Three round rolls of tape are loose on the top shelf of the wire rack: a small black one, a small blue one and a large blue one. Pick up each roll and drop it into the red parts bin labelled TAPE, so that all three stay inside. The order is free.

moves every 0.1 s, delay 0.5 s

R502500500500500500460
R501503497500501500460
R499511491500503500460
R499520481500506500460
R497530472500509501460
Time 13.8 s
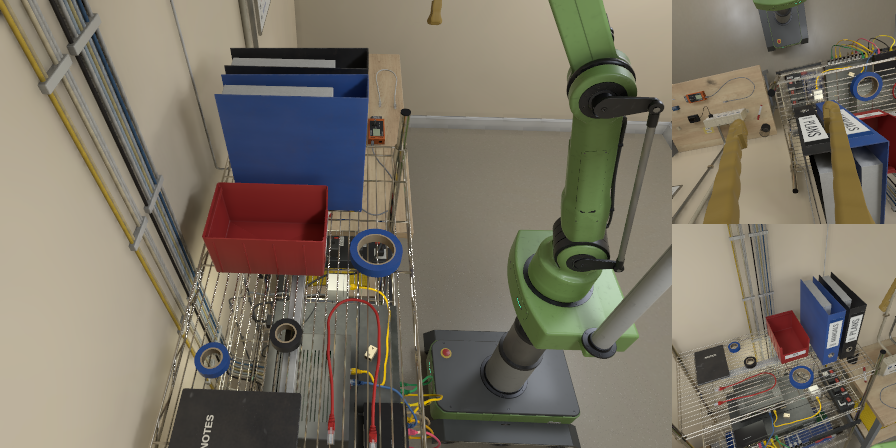C551 R547613475500600500496500400096e640640454

R494537467500511501466
R495538465500511501500
R494539464499512500500
R494538463499512500500
R493537462499512501500
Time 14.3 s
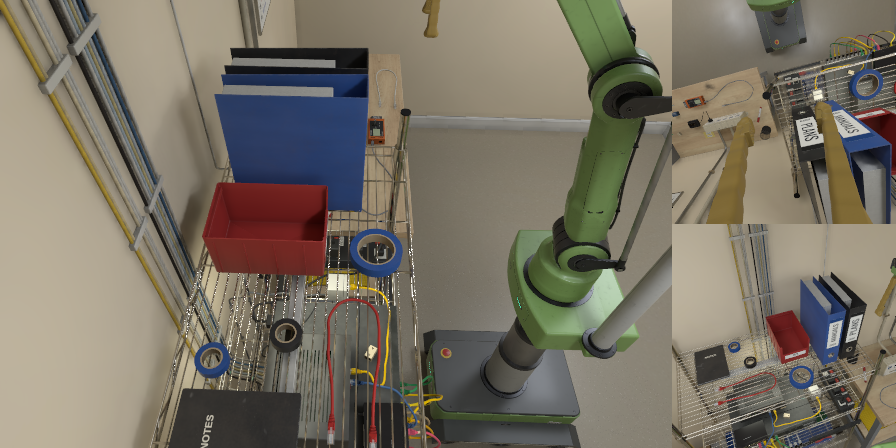C551 R546619469501600500490500401074e649638450

R493537460499512501500
R493535460499512501500
R492535459499512500500
R493535459499512500500
R493537461499512500500
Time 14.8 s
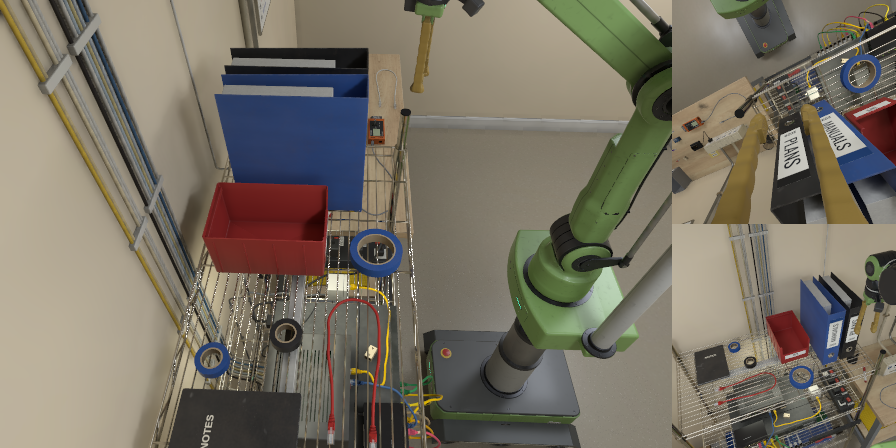C551 R541640451501600501469501405044e668636446

R494538464499511501500
R494540466499511501500
R495542468499512500500
R494544470499512500500
R495545473499511500500
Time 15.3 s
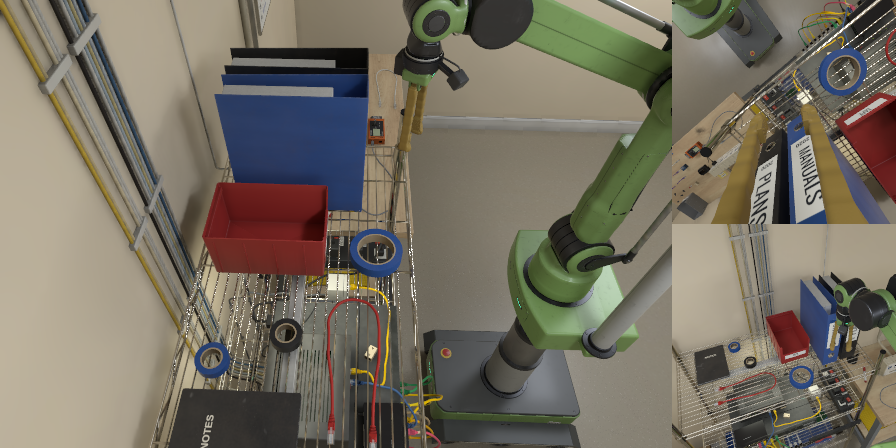C551 R537660429501600501449501414044e674636445

R497545476499511501500
R498538481499508501500
R499527487
R500515493
R501506497
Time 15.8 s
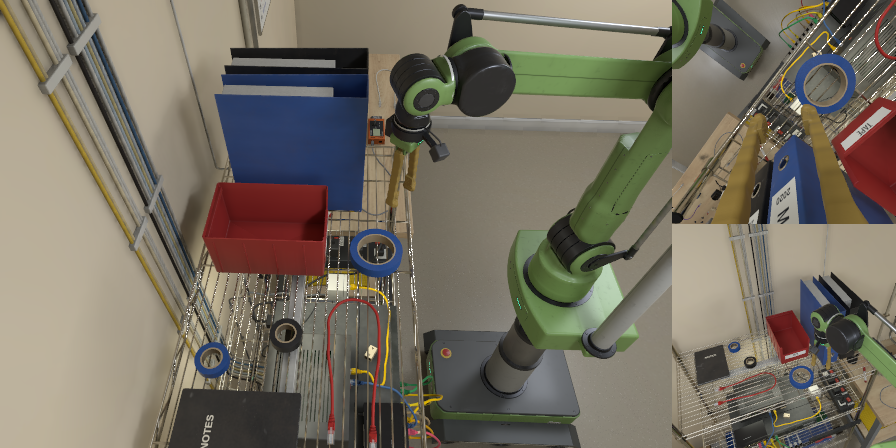C551 R533682413500600501433501426044e675636446

hold
hold
hold
hold
R502498500
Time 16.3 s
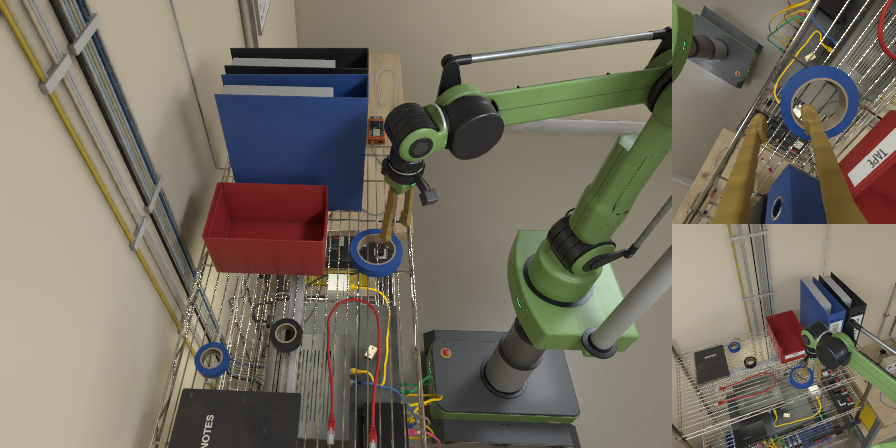C551 R532698405500600500426500432044e673636445

R503497500
hold
hold
hold
R499505499
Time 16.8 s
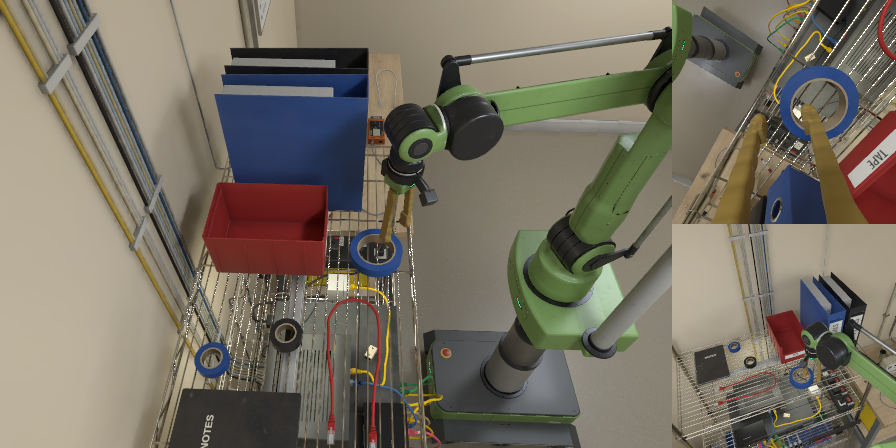C551 R532698405500600500426500432044e673636445

R497512499
R497517499
R499517499
R501516500
R501513500
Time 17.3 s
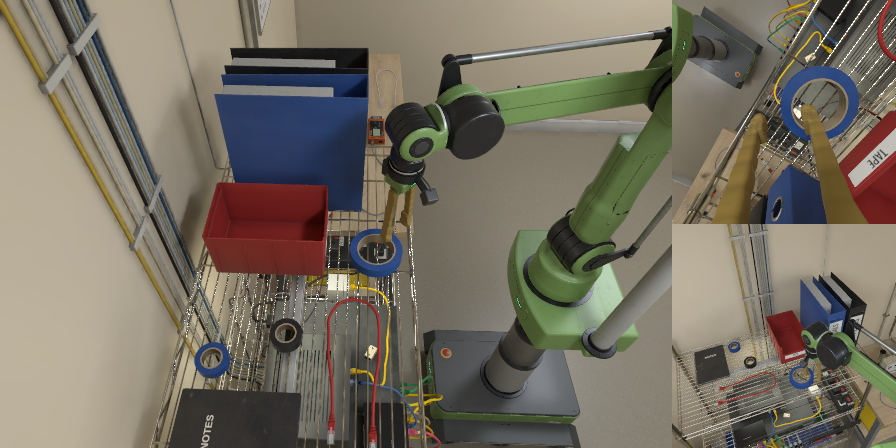C551 R532698405500600500426500432044e674636446

R501507500
hold
hold
hold
R502499499500500500460
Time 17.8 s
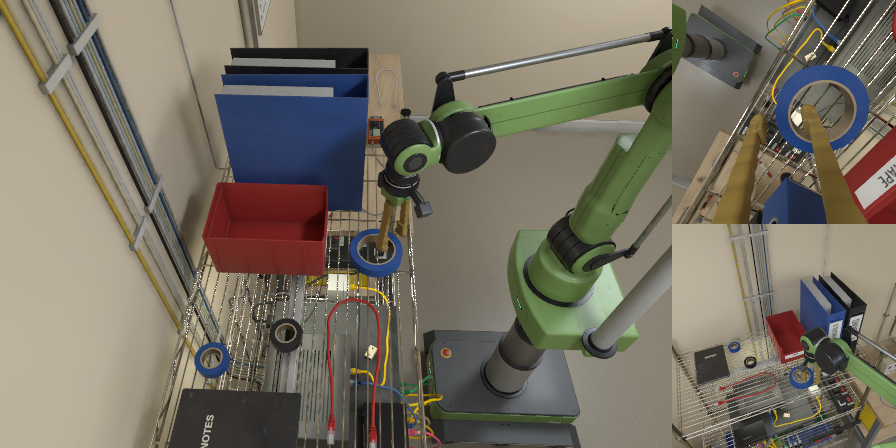C551 R531707405500600500426500432044e672636445

R502499499500500500460
R501499500500500500460
hold
R502499500500500500460
hold
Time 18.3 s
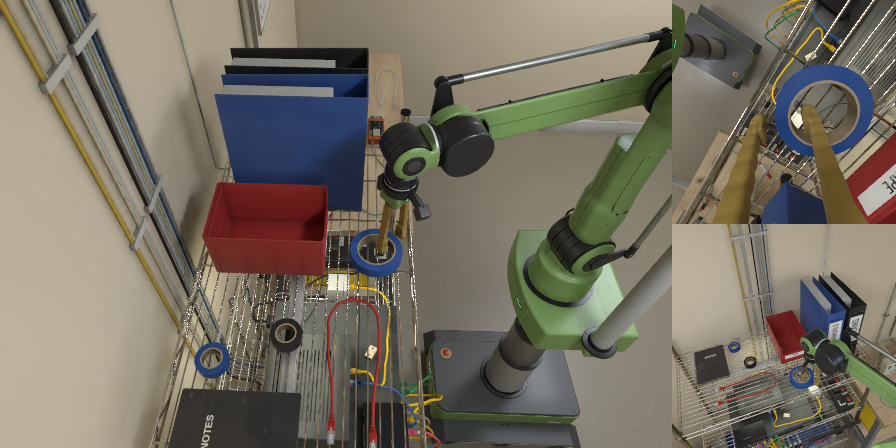C551 R531708405500600500426500432044e672636445

hold
hold
hold
hold
R501494500
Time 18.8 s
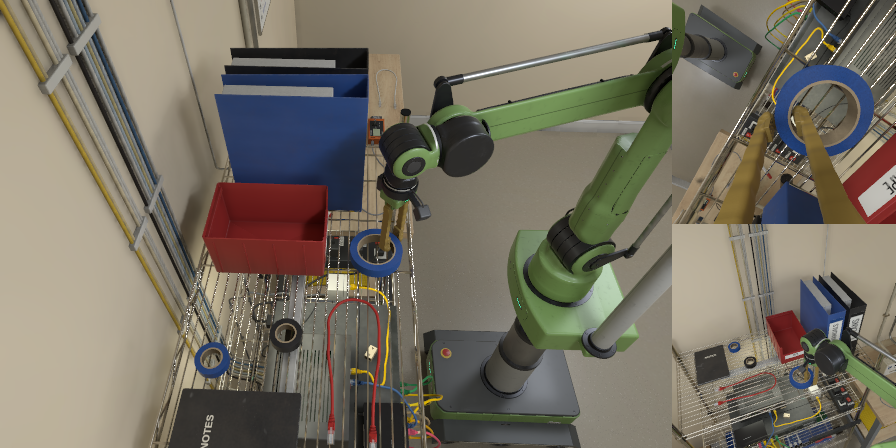C551 R531708405500600500426500432019e672636445

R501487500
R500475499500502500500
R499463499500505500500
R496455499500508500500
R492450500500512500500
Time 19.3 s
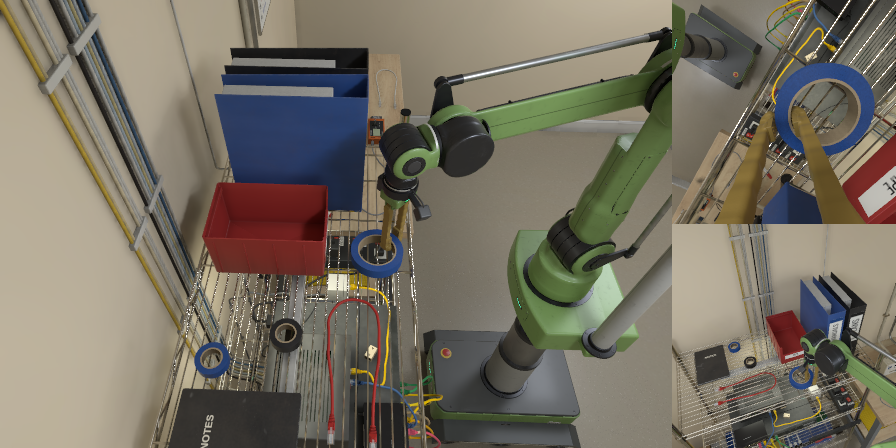C551 R531708405500600500426500432017e672636445

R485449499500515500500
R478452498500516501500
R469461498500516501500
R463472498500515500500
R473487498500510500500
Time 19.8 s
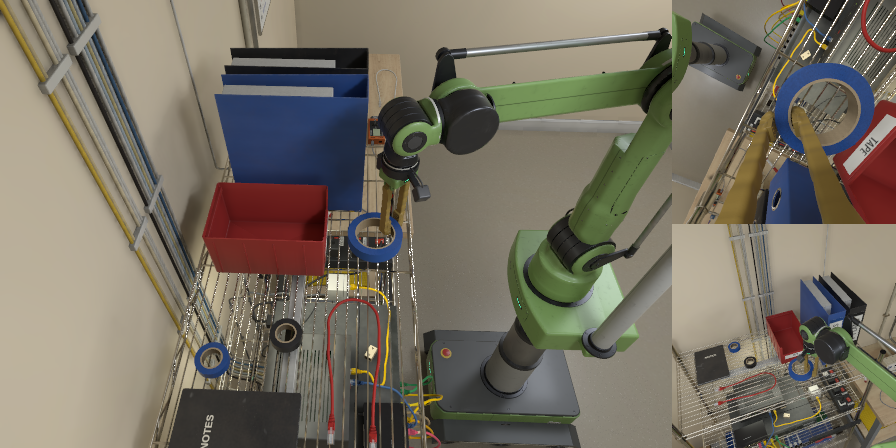C551 R529692405500600500421500439017e670636445

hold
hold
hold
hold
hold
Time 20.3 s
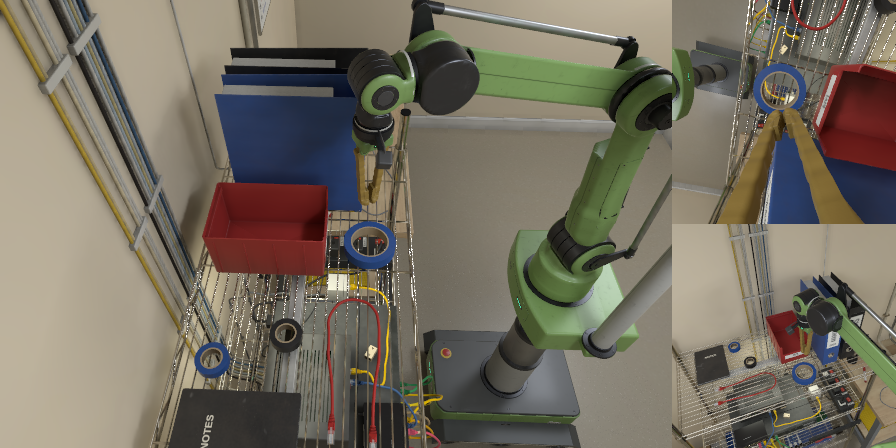C551 R514672404501600500407501462000e653637440

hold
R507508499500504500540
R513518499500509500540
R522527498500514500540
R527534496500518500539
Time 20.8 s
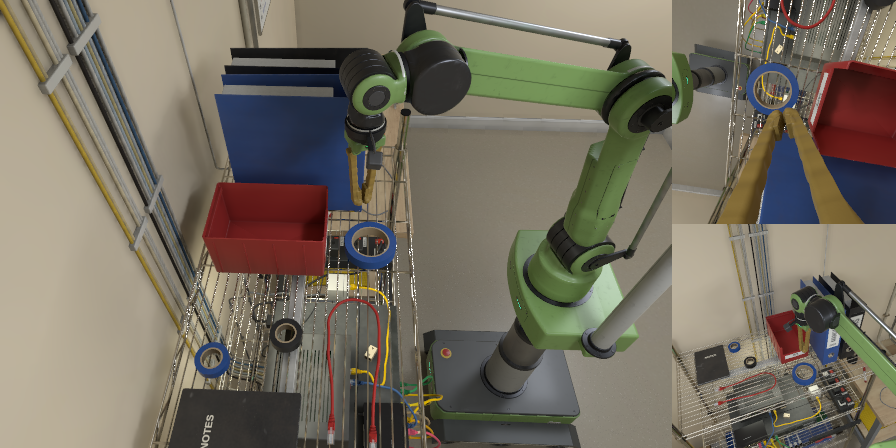C551 R513672404500600500407500464000e650638439

R529539495500520500500
R529537496500519500500
R525530497500514500500
R519522498500509500500
R511510498500505500500
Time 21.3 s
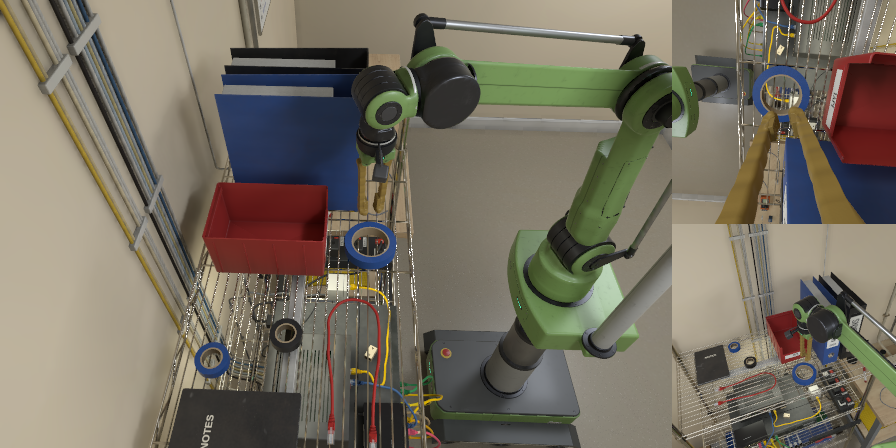C551 R519681403500600500402500478018e657637441

hold
hold
R501499500
R502500500
R501505500
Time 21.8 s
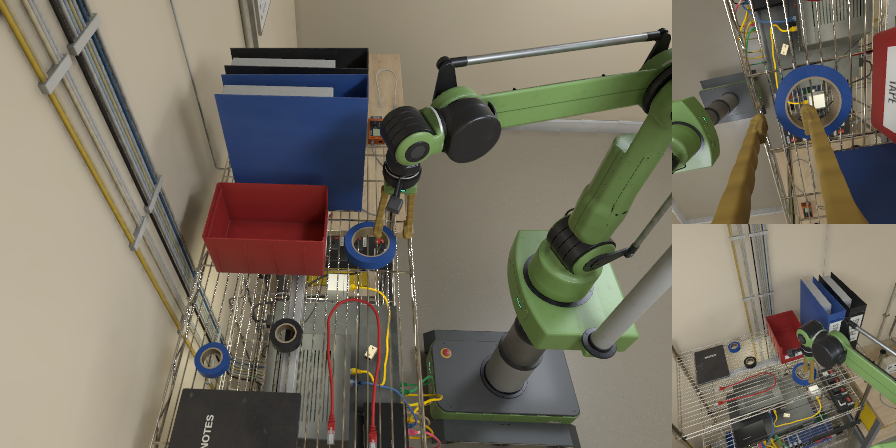C551 R531698402500600500400500504044e671636445

R500512499
R500516499
R501517499
R501516500
R501513500
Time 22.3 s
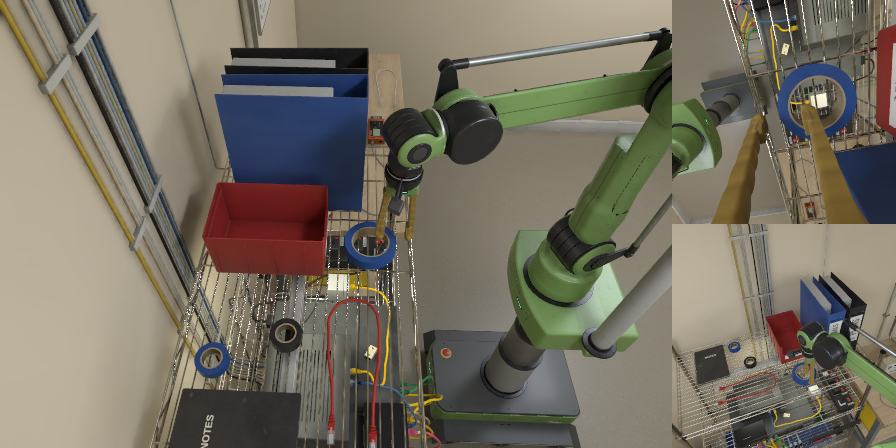C551 R531698402500600500400500505044e671636445

R502507500
hold
hold
hold
R501499500500500500460
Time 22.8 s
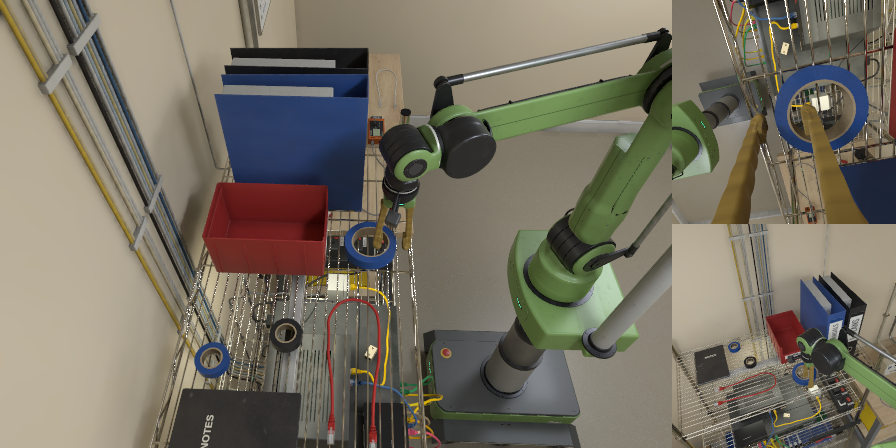C551 R530707402500600500400500505044e671636445

R501499500500500500460
R501499500500500500460
R502498499500500500460
R502498499500500500465
hold
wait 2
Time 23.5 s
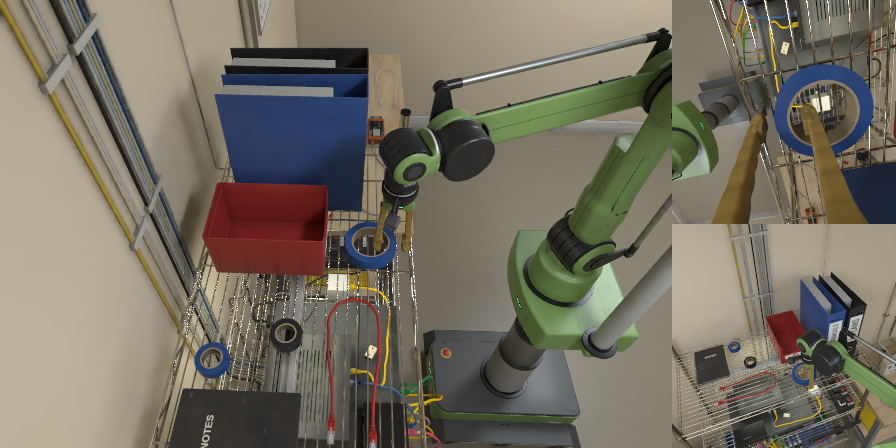C551 R530708402500600500400500505042e671636445

R502499500
hold
R502498500
R501491500
R501482500
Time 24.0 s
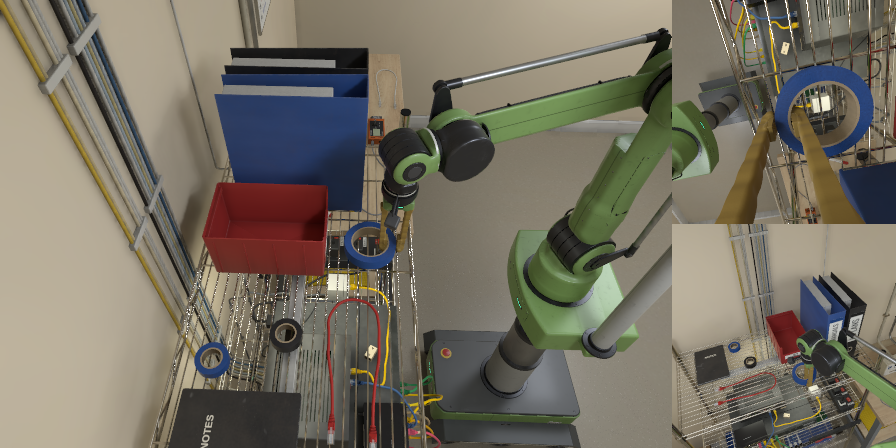C551 R530708402500600500400500505015e671636445

R500469500
R498458499
R494451499
R489450500
R482451500
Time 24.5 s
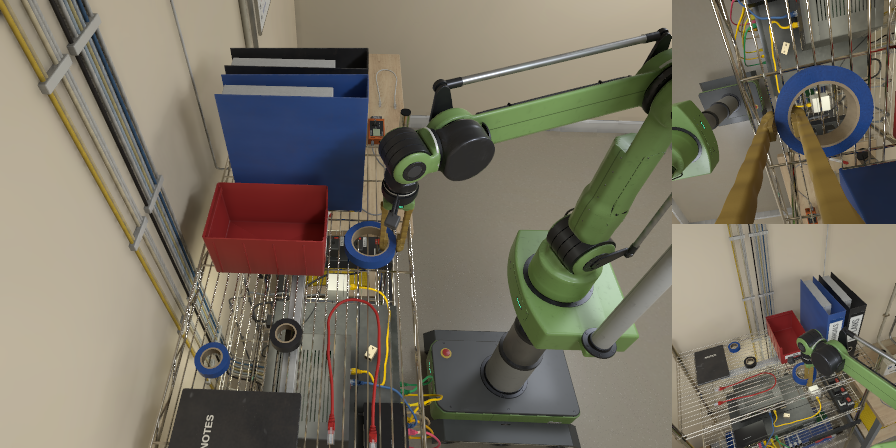C551 R530707402500600500400500505015e671636445

R474455500
R464465500
R456476501500500501500
R451486501
R448492500
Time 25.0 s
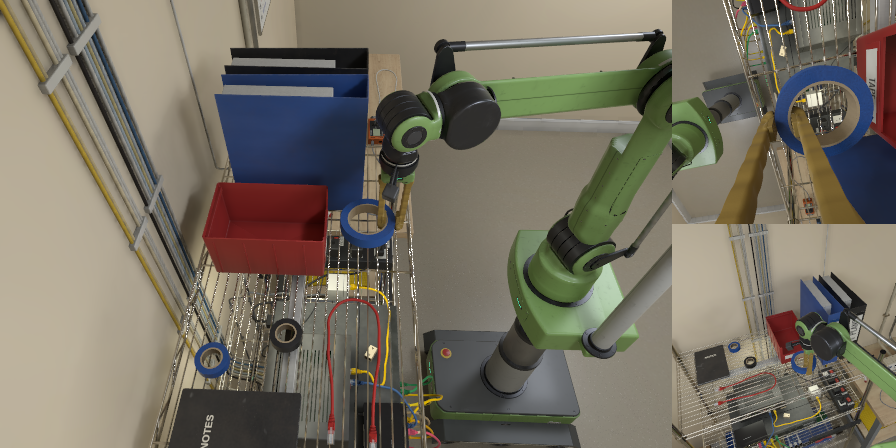C551 R527686402500600500400500505015e667636443

R449496500
R451498501
R457499501
R462500500
R468500500
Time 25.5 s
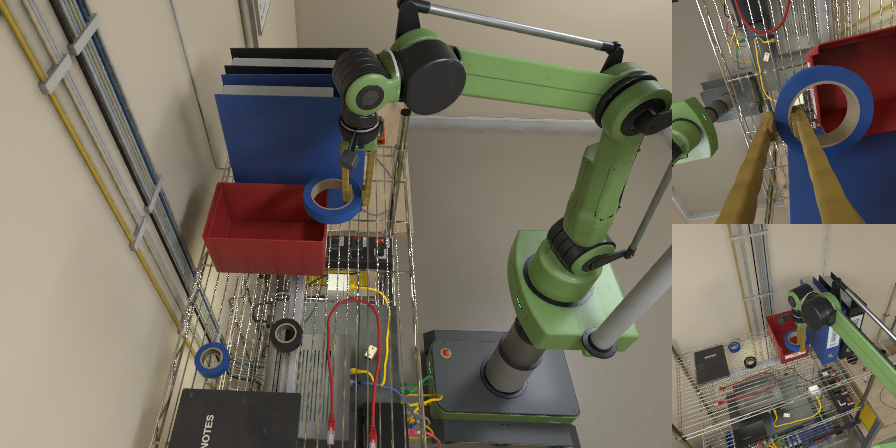C551 R508670402501600500400501504015e643639437

R473501500
R480501500
hold
R500498500
hold
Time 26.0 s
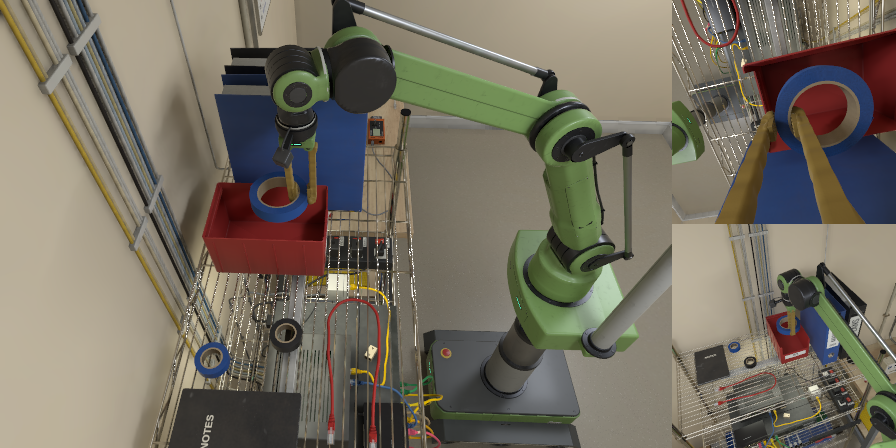C551 R483670402501600500400501504015e615651432

hold
hold
R497505499
R492513499
R485526499
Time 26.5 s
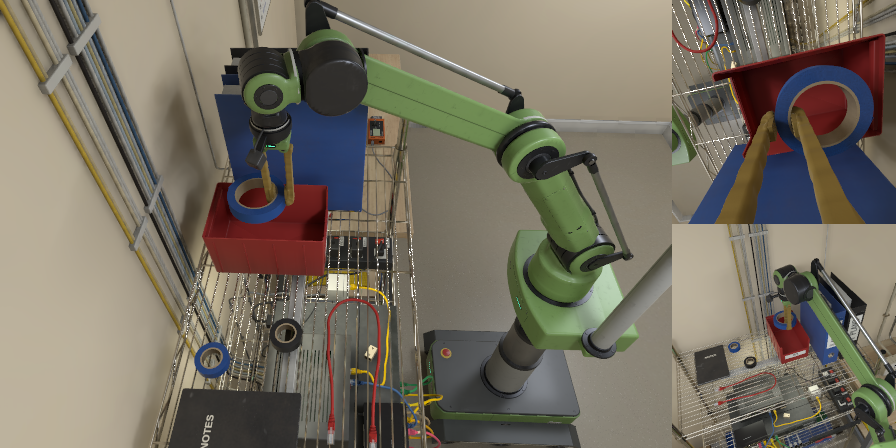C551 R474671402500600500400500504015e603659430

R483535499
R488542499
R496545499
R501543500
R502538500
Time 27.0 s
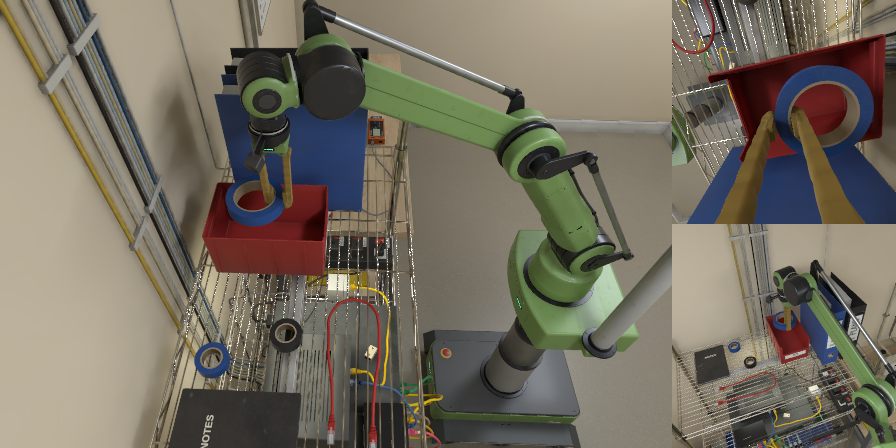C551 R472674402500600500400500504015e602659430

R501529499
R502520499
R502508500
hold
hold
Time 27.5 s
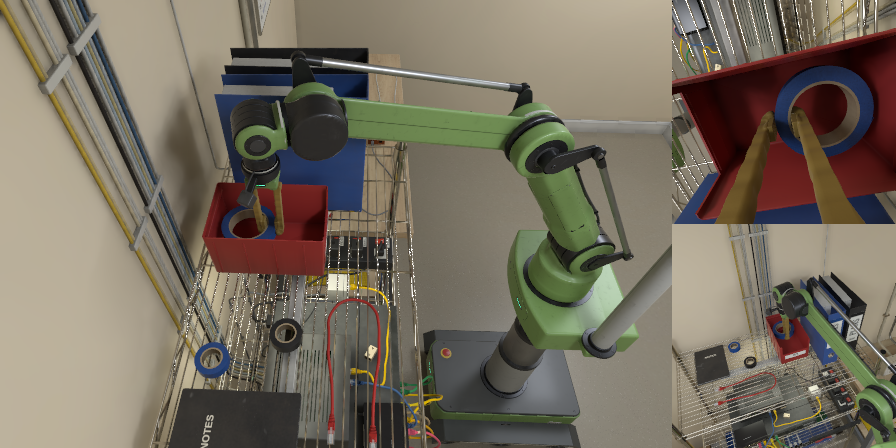C551 R467696402500600500400500504015e607656431

hold
R502497499500500500540
R501497500500500500540
R501496500500500500540
R502495500500500500540
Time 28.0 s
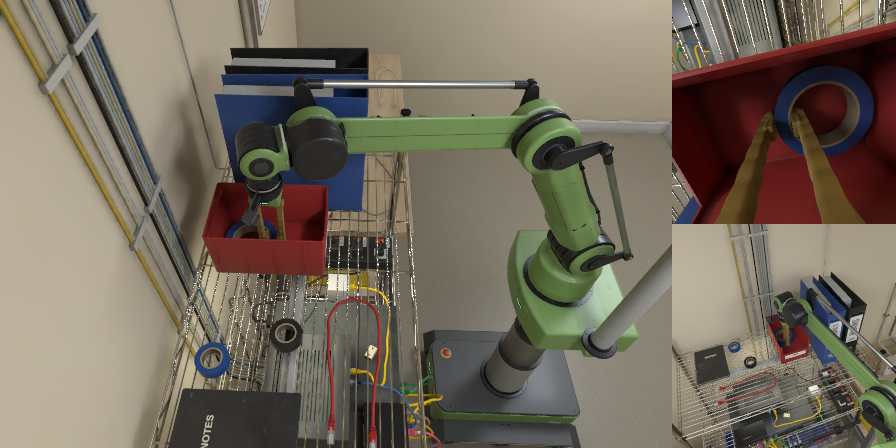C551 R467706402500600500400500504015e609654432

R504489499500500500540
R506480499500500501540
R510467498500500501540
R513456496500499500532
R515450491500496500500
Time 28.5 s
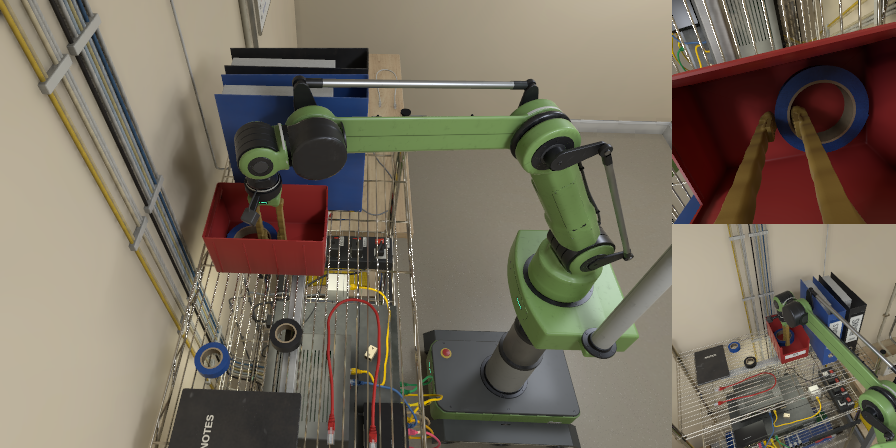C551 R467705402500600500400500504024e609654432

R516450484500492500500
R518455474500487500500
R519464463500483500500
R516479453500481500500
R514492447500480500500
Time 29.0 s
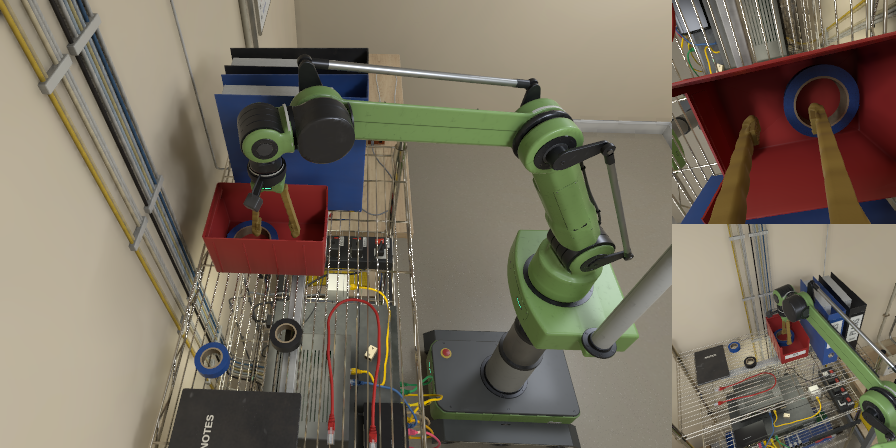C551 R470693401500600500400500504068e609654431

R509508447500481500500
R505520449500481500500
R500529453500481500500
R497534457499481500500
R495537462499481500500
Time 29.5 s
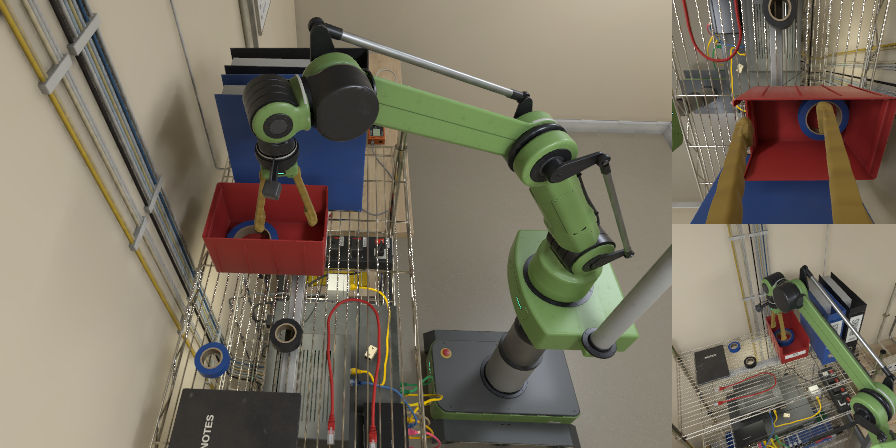C551 R478673386500600500402500480082e606657424

R495535467499482500500
R495529474500487500500
R496521483500492500500
R499510492
hold
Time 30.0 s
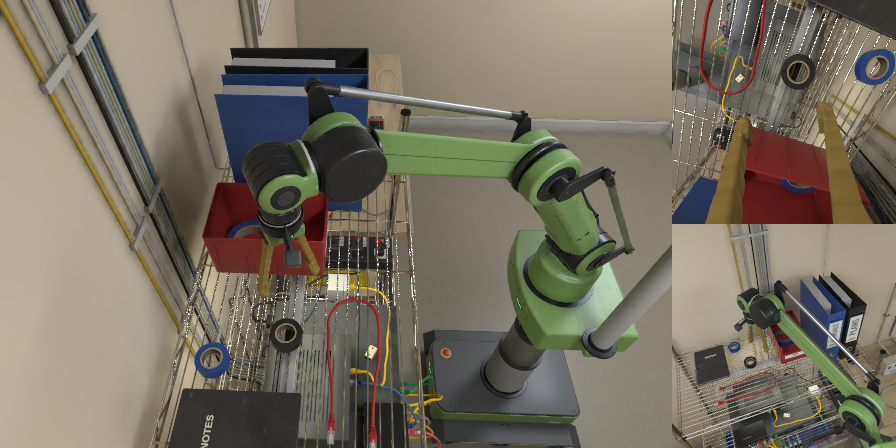C551 R479684361500600501415500448082e606660415

hold
hold
hold
hold
R502505499
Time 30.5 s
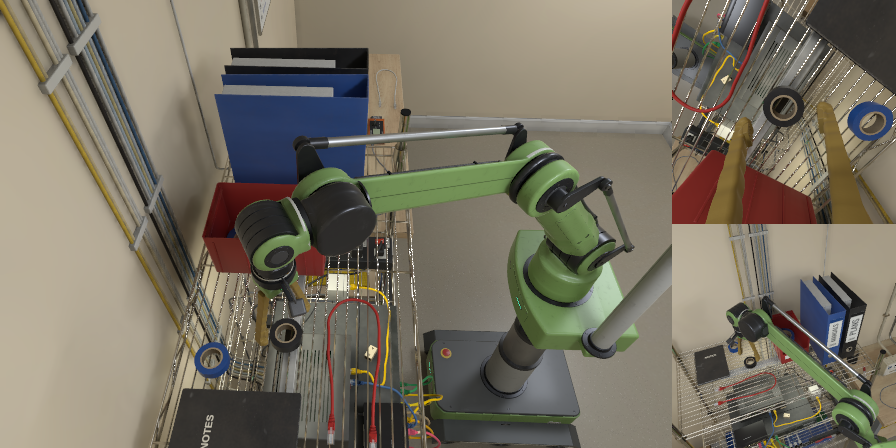C551 R477698349500600501427500432082e604663410

R502512499
R502517499
R502517500
R502515500
R502512499
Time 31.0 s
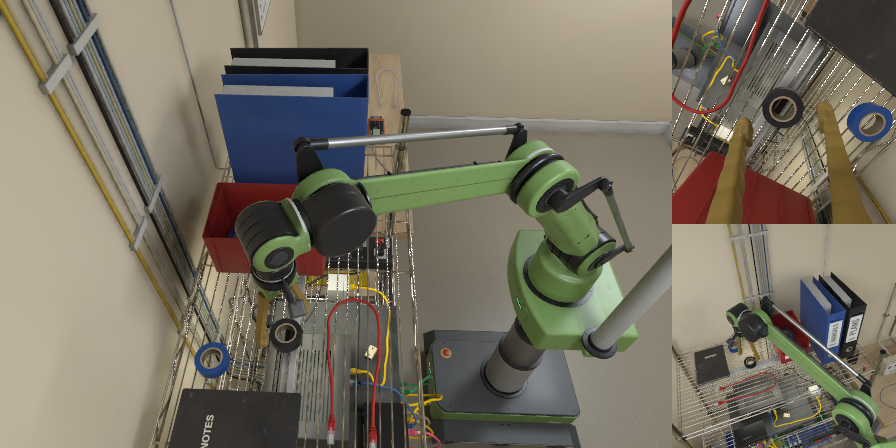C551 R477698349500600500427500432082e604663411

R501507499
hold
hold
hold
R502499500500499500460
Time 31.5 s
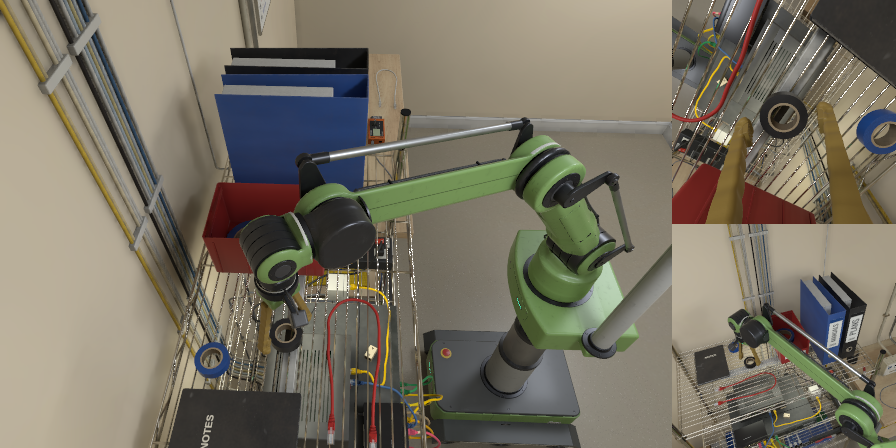C551 R477706349500600500427500432082e607660412

R502499500500499500460
R501498500500500500460
R501498500500501500460
R501499500500500500460
R502499500500500500460
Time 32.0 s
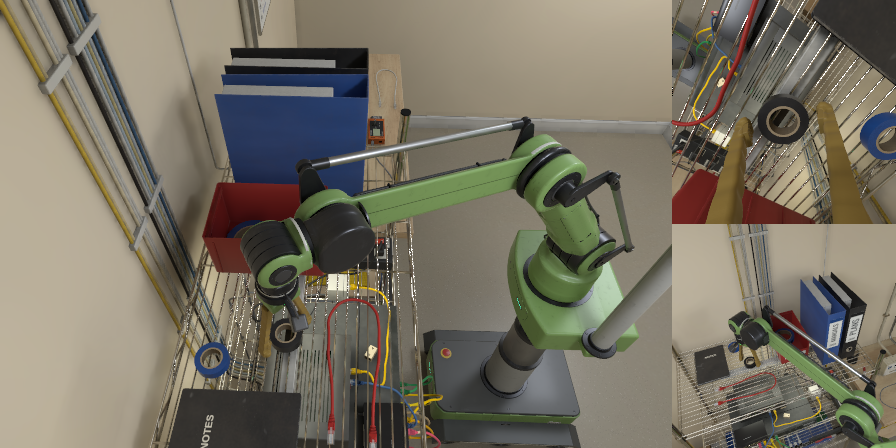C551 R477708349500600500427500432082e607660412

R502499499500500500490
R501499499500500500490
R503495500500500500490
R505487502
R509475505500498500500
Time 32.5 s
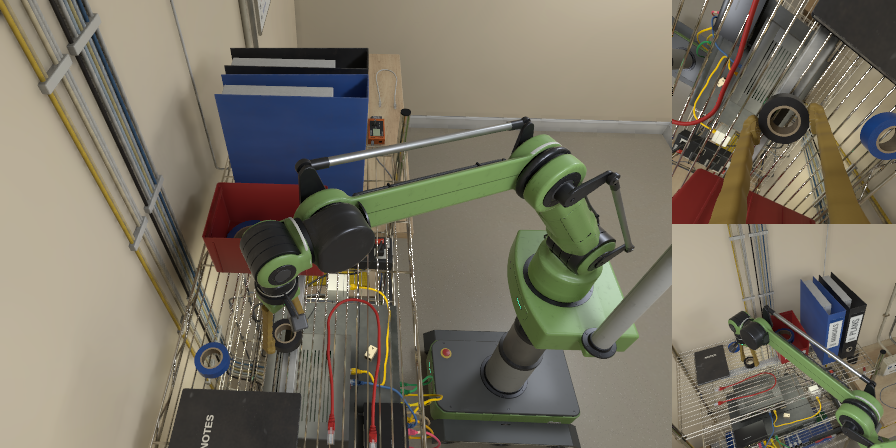C551 R477708349500600500427500432061e607660412

R513462508500493501500
R514454512500489501500
R515449517500485500500
R512451524500482500500
R509455530500482500500
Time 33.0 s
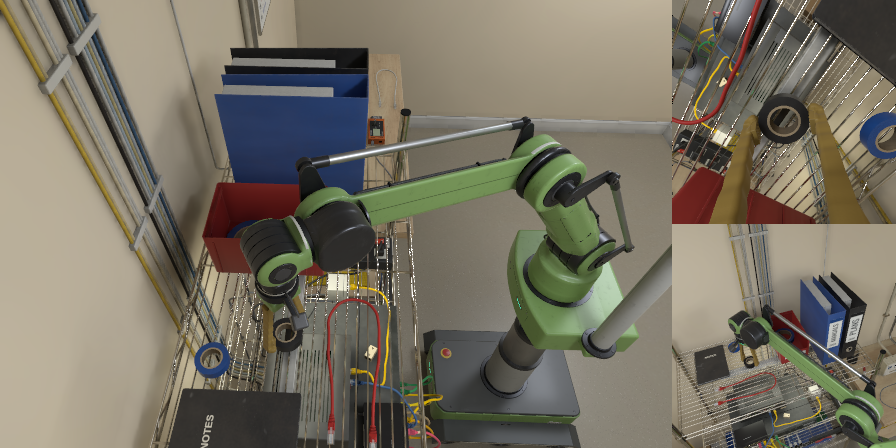C551 R478707349500600500427500432061e607660412

R504462539500482500500
R498472547500482500500
R492484552501482500500
R490491553501482500500
R489496553501482500500
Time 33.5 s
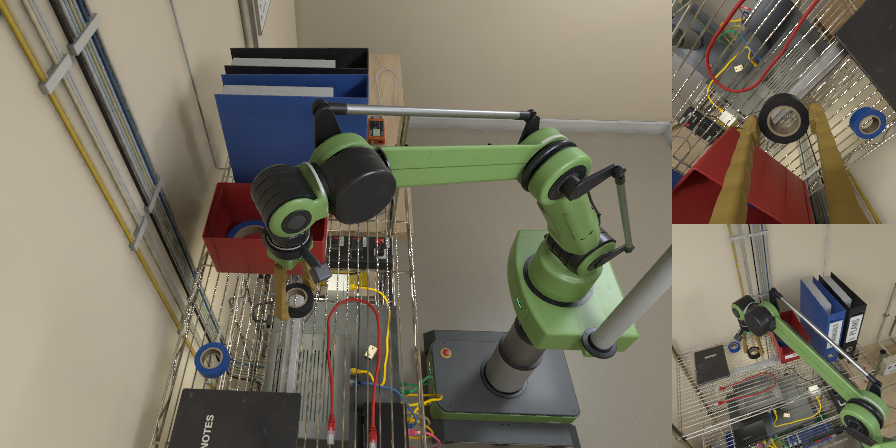C551 R483684357500600500443500418061e609658415

R490500552501482500500
R493501546501485500500
R497501534501489501500
R500501520501493501500
R501500508
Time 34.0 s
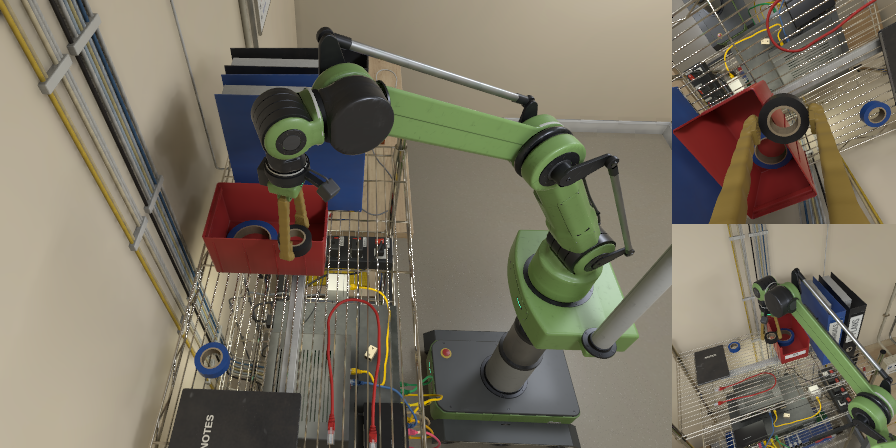C551 R481672381500600499473499404061e608656423

hold
hold
hold
R503507500
R503518500
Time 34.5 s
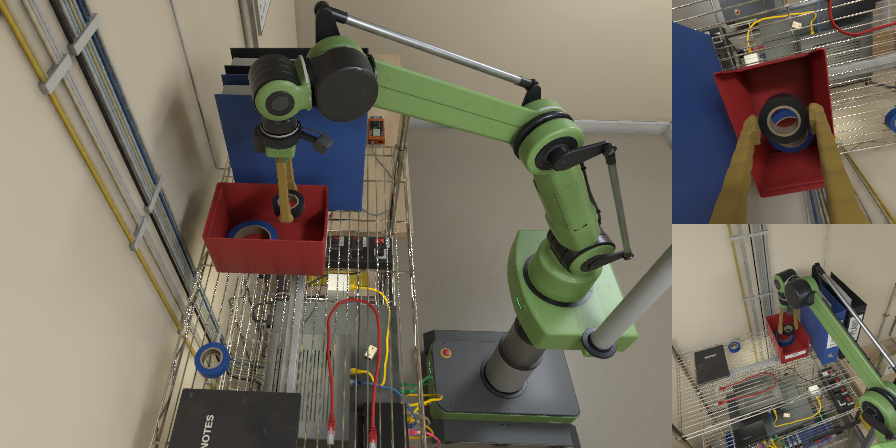C551 R477673401500600500496500400061e610654431

R503531500
R503540499
R502544499
R502541500
R501530500
